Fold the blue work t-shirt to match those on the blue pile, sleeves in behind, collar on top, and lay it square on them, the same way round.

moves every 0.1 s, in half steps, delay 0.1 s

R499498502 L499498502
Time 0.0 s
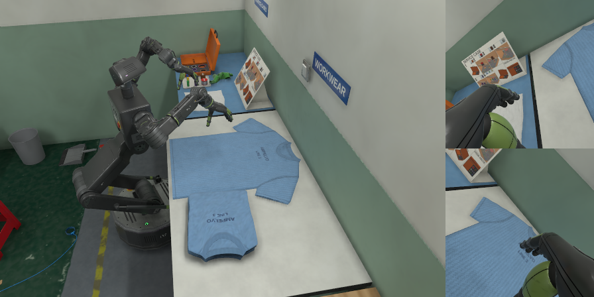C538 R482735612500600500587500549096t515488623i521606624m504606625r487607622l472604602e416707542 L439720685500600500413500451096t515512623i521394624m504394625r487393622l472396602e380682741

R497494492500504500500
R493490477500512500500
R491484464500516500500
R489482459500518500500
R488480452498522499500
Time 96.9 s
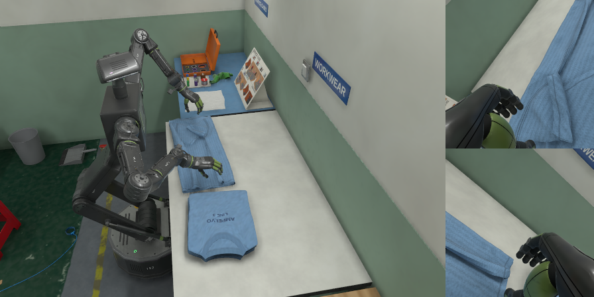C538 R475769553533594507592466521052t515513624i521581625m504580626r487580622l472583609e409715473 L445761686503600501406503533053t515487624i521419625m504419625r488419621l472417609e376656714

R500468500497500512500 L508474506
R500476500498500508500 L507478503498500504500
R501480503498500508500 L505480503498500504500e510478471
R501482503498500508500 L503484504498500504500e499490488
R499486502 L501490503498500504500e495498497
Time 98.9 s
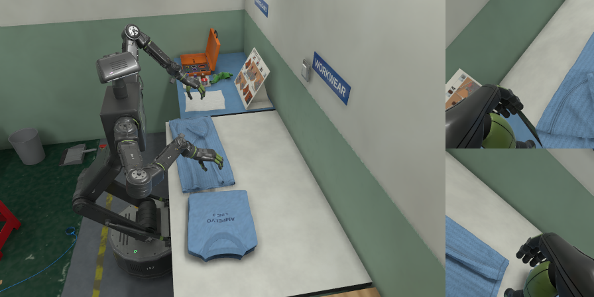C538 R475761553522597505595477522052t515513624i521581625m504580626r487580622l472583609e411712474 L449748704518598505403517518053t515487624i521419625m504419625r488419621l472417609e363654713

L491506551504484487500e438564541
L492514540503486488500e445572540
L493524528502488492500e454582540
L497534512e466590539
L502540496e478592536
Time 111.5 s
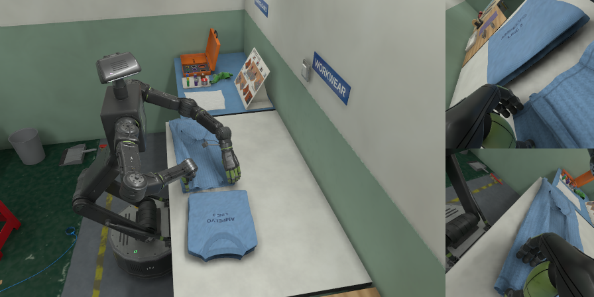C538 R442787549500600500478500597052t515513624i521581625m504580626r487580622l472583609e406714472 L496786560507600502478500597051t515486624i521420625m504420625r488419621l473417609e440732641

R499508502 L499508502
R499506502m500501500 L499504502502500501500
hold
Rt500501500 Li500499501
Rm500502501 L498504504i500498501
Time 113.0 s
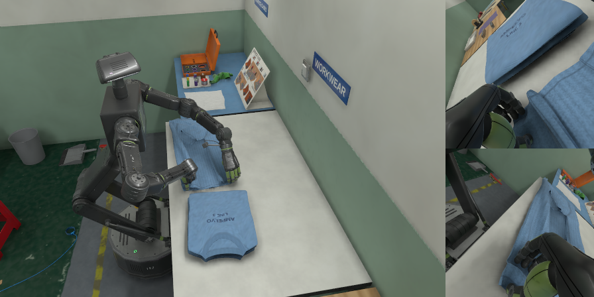C538 R441788551500600500478500597031t515522625i521568626m504568625r487564622l472568609e407715473 L495786562507600501478500597030t515476625i521432626m504431625r488433621l473433609e441732642

Rt500505500i500492499m500495500r500494499l500495500 L498504508t500494500i500506500m500504501r500505500l500505500
R499504502t500506500i500493499m500495500r500494499l501495500 L497504510t500494500i500506500m500505500r500505500l500505500
R498504504t500506500i500494500m500495500r500494500l501495500 Lt500494500i500507500m500506500r500505500l500505500
Rt500507500i500494500m500495500r500495500l500495500 L497504507t500494500i500507500m500506500r500505500l500505500
R496504503t500507499i500494499m500495500r500495500l500495500 L497504507t500494500i500508500m500505500r500505500l500505500
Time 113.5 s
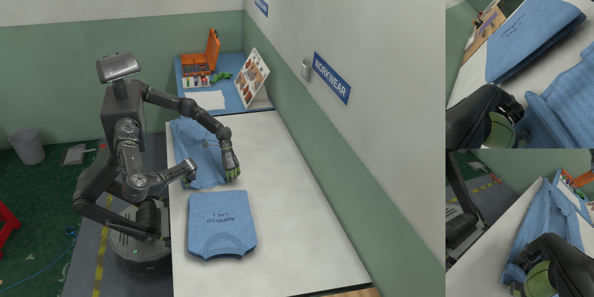C538 R441788552501600500478500597020t515526625i521561626m504562625r487556622l473561609e408715473 L495786562507600501478500597017t515470625i521438626m504438626r488440622l472440609e441732643

R498504504t500508499i500492499m500495500r500494500l500495500 L498504508t500493499i500509499m500506499r500505500l500505500
R498504504t500508499i500493499m500495500r500495500l500495500 L497504510t500492499i500510498m500506499r500505500l500505500
R496504503t500507500i500494500m500495500r500494500l500495500 Lt500492499i500504498m500506500r500505500l500505500
Rt500502500i500493500m500494500l500495500 L498506508t501497499m500505500r500505500l500505500
R497504501i500493498m500494499l500495500 Li500502499m500506500r500505500
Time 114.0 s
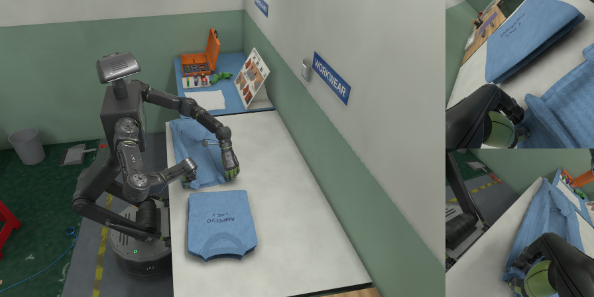C538 R441787553501600500478500598009t514530626i521554627m504555626r487548622l472553609e409715473 L495786563507600501478500597007t515466626i521443626m504446626r488449622l472449609e441732645

Ri500493498m500493499 Lm500507499r500505500
Ri500497499m500493499 Li500502499m500507499
Rt501513497i500496499m501497499 L497504505t502481494i499509496m501504497r500501500
R499502497t503528491i499488495m501494496 L497502505t503467487i499516493m501507495
R499500497t505541483i498481491m501491494 L500500504t505458479i499521490m501510493
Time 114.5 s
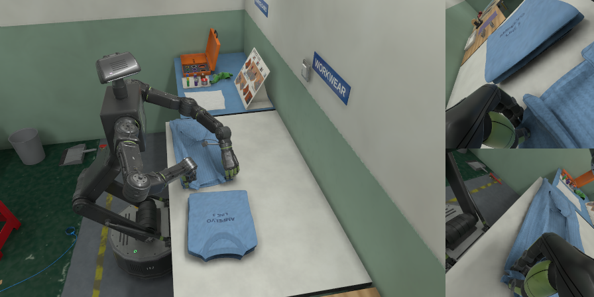C538 R441787553501600500478500597004t514531625i522549625m504551626r487547622l472549609e409715473 L495786564507600502478500597003t515466625i521446625m504449626r488453622l472451609e441732645

R498498499t506543479i496478489m501489494 L499498502i499520491m501511494
R497496501t506542479 L499496502
L498494504
R499496502t506542479m501488494 Li500520491m502512494
hold
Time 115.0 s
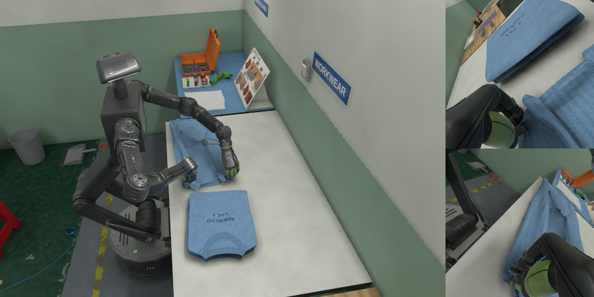C538 R441787553500600500478501597002t514533625i522549625m504551626r487549623l472549609e408715473 L495786564506600502478500597002t514464625i520446625m503448626r487451623l472451609e441732645

hold
R496498503 Lt506460480
hold
Li500521490
Lr500502499
R497494501 L497494501m502513493
R496486503 L496486503498500499500
R498480504 L498478504
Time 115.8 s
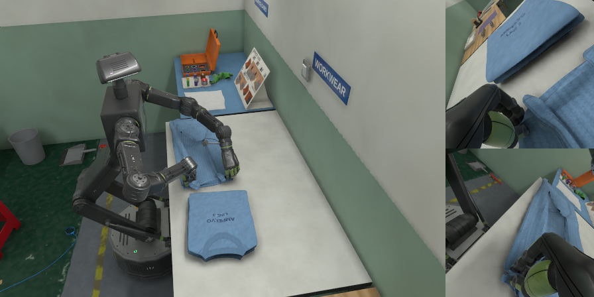C538 R441786553500600500478500597001t514533625i522549625m504551626r487549623l472549609e408715473 L495784564507600502478500597002t515464625i521446626m502448626r487451623l472451609e441732646

R498476504498500499500 L497474505498500499500e506480510
R497472505 L497470505498500499500e508474511
R497468505496500498500 L497468505497500501500e506474512
R497466505496500500500 L496466505496500500500
R497462507 L497462507
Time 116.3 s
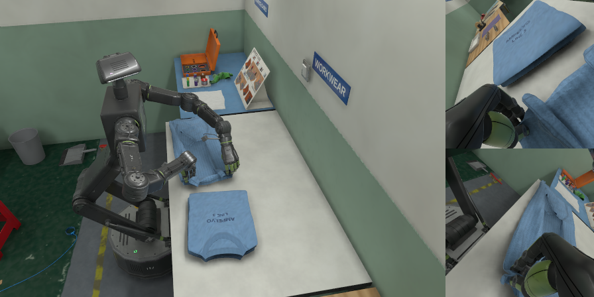C538 R441778554501600497478503597001t514533625i522549625m504551626r487549623l472549609e408713472 L495777565507600499478502597002t515464625i521446626m502448626r487451623l472451609e443726650

R496460509497500501500 L498460508496500498500
R497458507496500498500 L497458507496500500500
R498454508496500498500 L497454507496500500500e505476513
R497452507496500500500e508486502 L497452507496500498500e506464514
R496452509494500499500 L497450507496500498500e504464515
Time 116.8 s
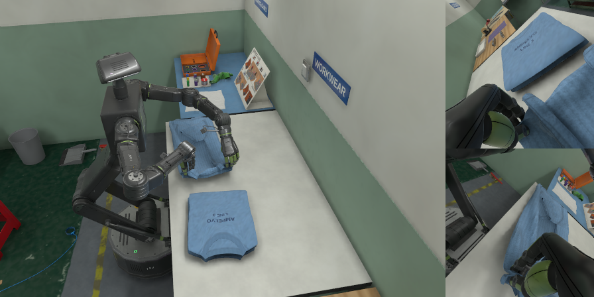C538 R440767555501600494478506597001t514533625i522549625m504551626r487549623l472549609e409711473 L494766566508600496478506597002t515464625i521446626m502448626r487451623l472451609e444720655

R497450510 L497448510494500499500e504472515
R495448511496500500500 L497448510494500499500
R495444511494500499500 L497444510494500499500
R497444510494500499500 L495444511494500499500e503462517
R497444512494500499500 L495444511494500499500e502460519
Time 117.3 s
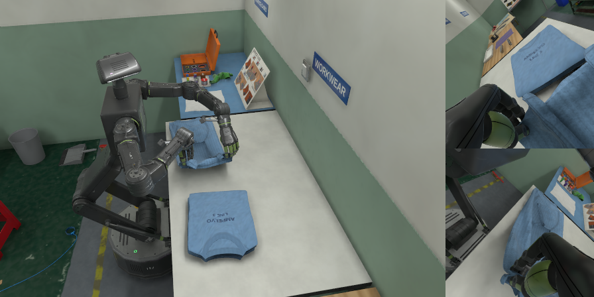C538 R440754557503599489478511597001t514533625i522549625m504551626r487549623l472549609e412709474 L494753568509599491478511597002t515464625i521446626m502448626r487451623l472451609e445714659

R495444511494500499500 L497444512494500499500
R497444512495500497500 L497442510494500499500
R497444512494500499500 L497446512494500499500
R497442512494500499500 L497444512493500497500
R494444513494500499500 L497444512493500497500e498476513
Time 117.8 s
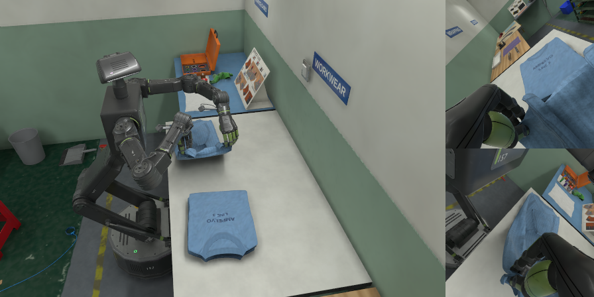C538 R439738560504598483478517596001t514533625i521549625m504551626r487549623l472549609e420703478 L494736571510598485478517596002t515464625i521446626m502448626r487451623l472451609e445705665

R494446513494500499500 L495444511492500498500e496474513
R495448511494500499500 L497446512492500498500e497480512
R495448511494500499500 L497448512494500499500
R497448512495500497500 L497448510492500498500
R497452512495500497500 L497454512492498498500
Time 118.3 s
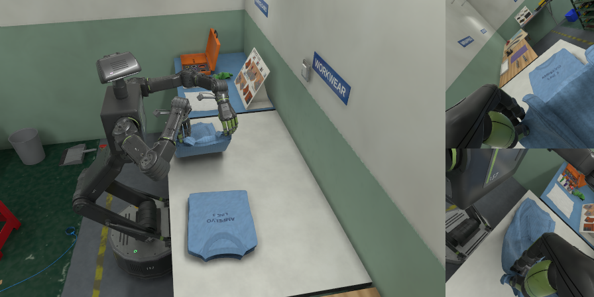C538 R439724562505597478478523595001t514533625i521549625m505551626r487549623l472549609e427696483 L493722573512597478479524595002t515464625i521446626m502448626r487451623l472451609e444700668

R495456511494500499500 L495454511494500499500
R495456511494500499500 L496456509494500499500
R496460509494500499500e512472517 L496460509495500497500
R496462509494500499500 L496462509495500497500
R496464509 L496464509494500499500
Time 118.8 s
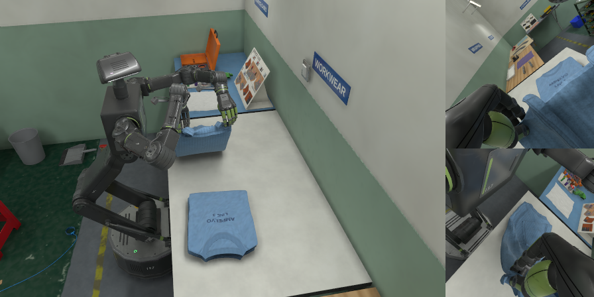C538 R438713564506596472478528593001t514533625i521549625m505551626r487549623l472549609e432689489 L493711575513595472479530593002t515463625i521445626m502448626r487451623l472451609e443697670

R496468509496500498500 L497466507494500499500
R497472507496500498500 L497470507
R497476505496500500500 L497476507496500498500
R497482505 L497482505
hold
